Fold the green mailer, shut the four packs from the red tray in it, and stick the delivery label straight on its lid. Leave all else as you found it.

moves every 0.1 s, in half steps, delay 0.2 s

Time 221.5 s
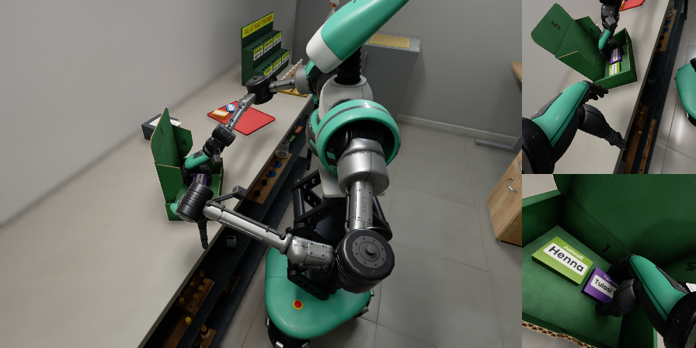C538 R452680458500600500400500496057t515506624i521578625m504578626r488578622l473589609e506625540 L467652381500600500542500409096t515512623i521394624m504394626r487393622l472396602e553615332

Rt500499500l500503499
Rt500503500l500501500
Rl500499501
Rl500497501
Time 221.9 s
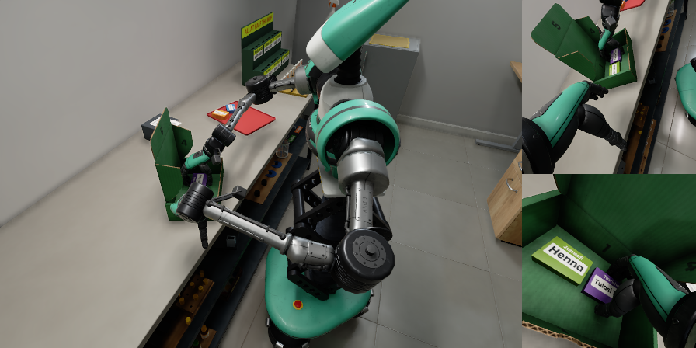C538 R452680458500600500400500496068t515504624i521587626m504587626r488587622l473594607e506625540 L467652381500600500542500409096t515512623i521394624m504394626r487393622l472396602e553615332

R503498501l500496501
R503496501
R502488499
R503458490
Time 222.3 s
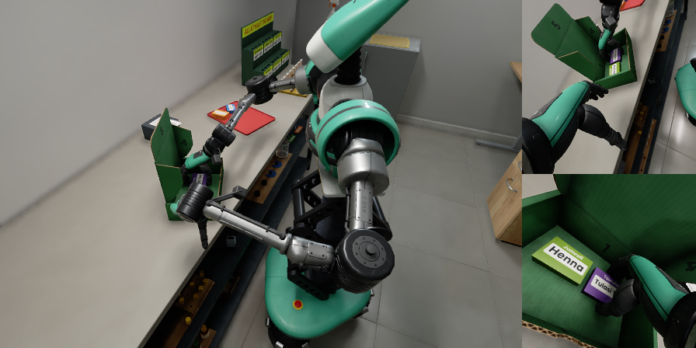C538 R452680458500600500400500496066t515506624i521587625m504587626r488588622l473588609e506625540 L467652381500600500542500409096t515512623i521394624m504394626r487393622l472396602e553615332

R510428481
R527406482e485464495
R545402488e488460502
R561406499e493464511
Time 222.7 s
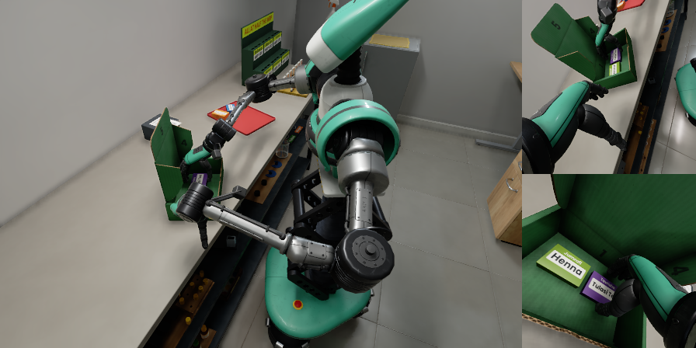C538 R454670455500600500400500497066t515506625i521587625m504587626r488588622l473586610e504621539 L467652381500600500542500409096t515512623i521394624m504394626r487393622l472396602e553615332

R574420512499498498500
R577446543499490498500
R570472577500480500500
R544490612502464499500
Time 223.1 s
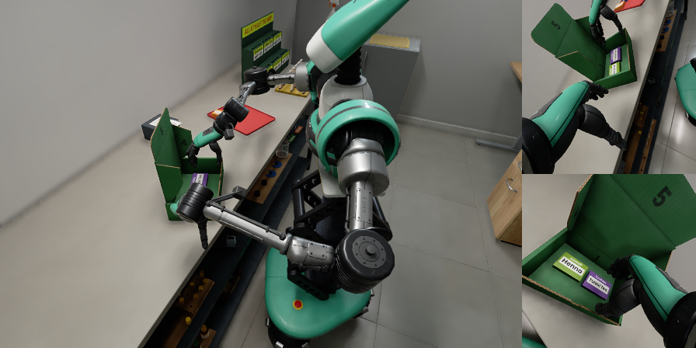C538 R467652456500600499400500495066t515506625i521587625m504587626r488588622l473586610e505615545 L467652381500600500542500409096t515512623i521394624m504394626r487393622l472396602e553615332

R515498633501452497500e619474644
R500500642501454497500e639462633
R496502644502462499500
R498504643
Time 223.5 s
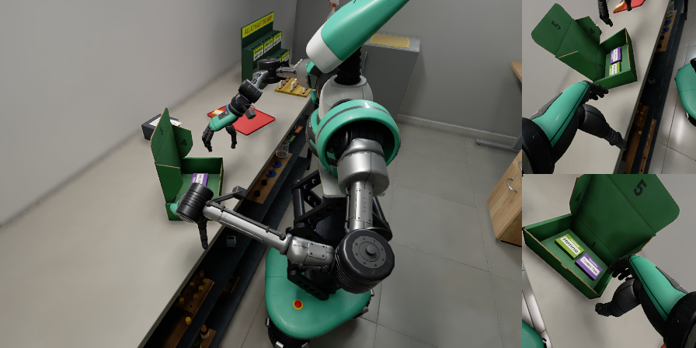C538 R474650480500600500405500469066t515506625i521587625m504587626r488588622l473586610e527610572 L467652381500600500542500409096t515512623i521394624m504394626r487393622l472396602e553615332

R497504641503496501500
R499506640504506501500
R499506640504508501500
R500506642504508501500
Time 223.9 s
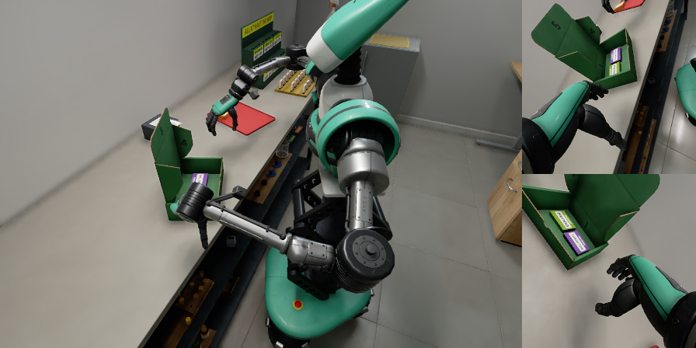C538 R473651509499600501409500458066t515506625i521587625m504587626r488588622l473586610e553603585 L467652381500600500542500409096t515512623i521394624m504394626r487393622l472396602e553615332

R499506640504510501500
R499506640504510501500
R501506640504510501500
R501506640504508501500e545488497
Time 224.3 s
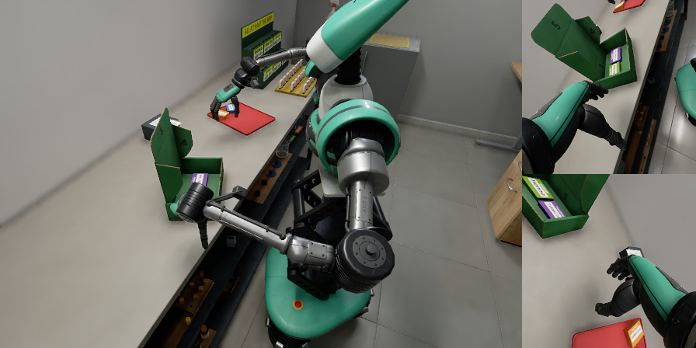C538 R472652538499600504407500464066t515506625i521587625m504587626r488588622l473586610e571596586 L467652381500600500542500409096t515512623i521394624m504394626r487393622l472396602e553615332

R499506640504508501500
R499506640504510501500
R501508640504510501500
R500508638505510502500
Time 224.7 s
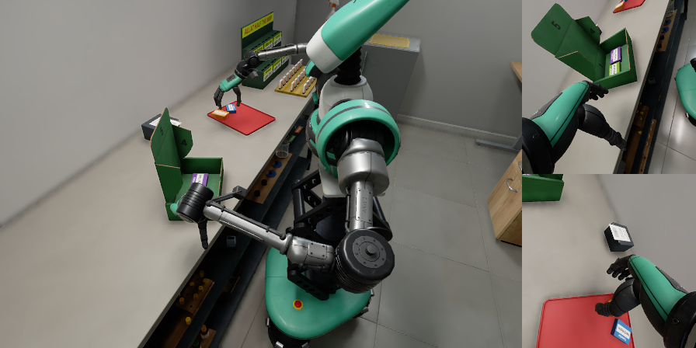C538 R472653567499600506405501470066t515506625i521587625m504587626r488588622l473586610e578594586 L467652381500600500542500409096t515512623i521394624m504394626r487393622l472396602e553615332

R499508634505508502500
R500520614504506501500
R499534587503506501500
R500542549503504501500
